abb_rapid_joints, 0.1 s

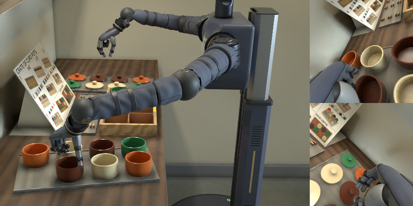R joints 54 73 -45 100 75 -65 12, 557 -407 153, 1 1 -100, 98 19 1, 15, tips 15 32 125, 24 61 125, 6 62 125, -10 40 66, -21 39 60. L joints 84 64 -94 47 130 -66 -72, 582 539 76, 0 0 -100, -71 70 0, 67, tips 15 9 124, 15 -102 125, 7 -43 74, -10 -40 66, -21 -39 59. Torso joints 658. Base. Camera 327 1789 762, -1 -93 -37, -100 0 2
T_ROB_R: MoveAbsJ [54.2,73.3,-44.8,99.7,75.1,-65.0,11.5], vmax, fine, tool0;
T_ROB_R: g_MoveTo 14.6;
T_ROB_R: Set_thumb [15.0,31.9,124.8];
T_ROB_R: Set_index [24.3,61.2,125.1];
T_ROB_R: Set_middle [6.1,61.6,125.5];
T_ROB_R: Set_ring [-9.6,40.0,65.9];
T_ROB_R: Set_little [-21.1,39.4,59.8];
T_ROB_L: MoveAbsJ [83.5,64.1,-93.7,47.3,129.8,-65.9,-72.3], vmax, fine, tool0;
T_ROB_L: g_MoveTo 66.8;
T_ROB_L: Set_thumb [14.9,9.1,124.0];
T_ROB_L: Set_index [14.8,-102.2,124.8];
T_ROB_L: Set_middle [6.5,-43.3,73.8];
T_ROB_L: Set_ring [-9.8,-40.0,65.8];
T_ROB_L: Set_little [-21.5,-39.0,59.4];
Set_torso [657.6];
Set_base [0.0,0.0,0.0];

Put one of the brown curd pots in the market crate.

T_ROB_R: g_MoveTo 15.0;
T_ROB_R: Set_thumb [15.1,31.5,124.8];
T_ROB_R: Set_index [24.5,61.4,125.1];
T_ROB_R: Set_middle [6.0,62.1,125.4];
T_ROB_R: Set_ring [-9.6,39.9,65.8];
T_ROB_R: Set_little [-20.9,39.5,59.8];
T_ROB_L: MoveAbsJ [81.4,63.3,-93.1,45.8,130.7,-65.1,-73.8], vmax, fine, tool0;
T_ROB_L: g_MoveTo 66.9;
T_ROB_L: Set_thumb [14.8,9.1,124.2];
T_ROB_L: Set_index [14.8,-102.4,125.2];
T_ROB_L: Set_middle [6.5,-43.7,73.7];
T_ROB_L: Set_little [-21.3,-39.0,59.4];
Set_base [0.1,0.0,0.0];
